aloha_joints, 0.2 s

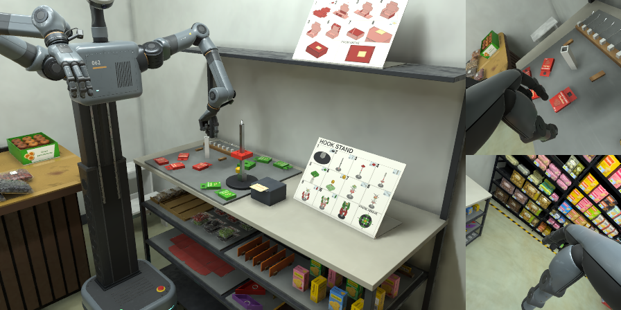R joints 1 122 16 124 101 -57 46, 524 -303 590, 0 0 -100, 100 0 0, 96, tips 17 -13 122, 29 106 123, 6 107 125, -18 107 121. L joints 62 114 -114 114 -80 62 6, 213 449 217, 18 -2 -98, 98 9 18, 30, tips 17 -14 123, 26 -76 125, 6 -44 75, -13 -40 66. Torso joints 925. Base. Camera 1685 -734 806, -69 63 -35, 67 74 -1
[1.075, 1.985, -1.998, 1.981, -1.391, 1.089, 0.097, 0.31, 0.017, -0.014, 0.123, 0.026, -0.076, 0.125, 0.006, -0.044, 0.075, -0.013, -0.040, 0.066, 0.018, 2.136, 0.284, 2.159, 1.754, -0.990, 0.796, 1.00, 0.017, -0.013, 0.122, 0.029, 0.106, 0.123, 0.006, 0.107, 0.125, -0.018, 0.107, 0.121, 0.925, 0.000, 0.000, 0.000]

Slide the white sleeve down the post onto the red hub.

[1.045, 2.050, -2.039, 2.077, -1.643, 1.058, 0.258, 0.28, 0.017, -0.016, 0.123, 0.026, -0.075, 0.125, 0.006, -0.044, 0.075, -0.013, -0.041, 0.066, 0.014, 2.140, 0.286, 2.155, 1.757, -0.986, 0.794, 1.00, 0.017, -0.013, 0.122, 0.029, 0.106, 0.124, 0.006, 0.107, 0.125, -0.018, 0.107, 0.121, 0.924, 0.000, 0.000, 0.000]
